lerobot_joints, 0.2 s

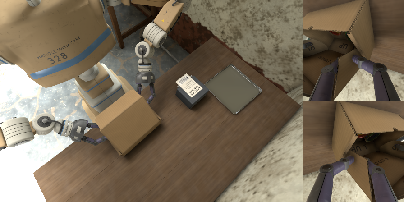R joints 74 48 -81 125 -39 -33 41, 451 -100 923, 57 56 -60, -38 83 42, 0, tips 0 -6 144, 0 8 147. L joints 91 49 -104 129 -28 -38 49, 443 116 924, 61 -52 -60, 31 85 -42, 0, tips 0 5 144, 0 -10 147. Torso joints 451. Base. Camera 661 0 1585, -30 21 -93, 63 77 -3
{"right_j1.pos": 74.2, "right_j2.pos": 47.5, "right_j3.pos": -81.3, "right_j4.pos": 124.8, "right_j5.pos": -39.2, "right_j6.pos": -32.7, "right_j7.pos": 41.1, "right_grip.pos": 0, "right_thumb_x.pos": 0.0, "right_thumb_y.pos": -5.8, "right_thumb_z.pos": 144.2, "right_index_x.pos": 0.0, "right_index_y.pos": 8.0, "right_index_z.pos": 147.3, "left_j1.pos": 90.8, "left_j2.pos": 48.6, "left_j3.pos": -104.1, "left_j4.pos": 129.5, "left_j5.pos": -27.8, "left_j6.pos": -37.6, "left_j7.pos": 48.7, "left_grip.pos": 0, "left_thumb_x.pos": 0.0, "left_thumb_y.pos": 4.7, "left_thumb_z.pos": 144.2, "left_index_x.pos": 0.0, "left_index_y.pos": -9.6, "left_index_z.pos": 147.4, "t1.pos": 450.8, "forward.pos": 0.0, "left.pos": 0.0, "turn_left.pos": 0.0}

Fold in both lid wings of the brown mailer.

{"right_j1.pos": 74.1, "right_j2.pos": 47.5, "right_j3.pos": -81.3, "right_j4.pos": 124.3, "right_j5.pos": -39.0, "right_j6.pos": -32.0, "right_j7.pos": 40.7, "right_grip.pos": 0, "right_thumb_x.pos": 0.0, "right_thumb_y.pos": 4.4, "right_thumb_z.pos": 140.0, "right_index_x.pos": 0.0, "right_index_y.pos": -20.9, "right_index_z.pos": 129.3, "left_j1.pos": 90.7, "left_j2.pos": 48.7, "left_j3.pos": -104.1, "left_j4.pos": 128.9, "left_j5.pos": -27.5, "left_j6.pos": -36.6, "left_j7.pos": 48.3, "left_grip.pos": 1, "left_thumb_x.pos": 0.0, "left_thumb_y.pos": 7.7, "left_thumb_z.pos": 144.2, "left_index_x.pos": 0.0, "left_index_y.pos": -11.6, "left_index_z.pos": 147.4, "t1.pos": 450.6, "forward.pos": 0.0, "left.pos": 0.0, "turn_left.pos": 0.0}
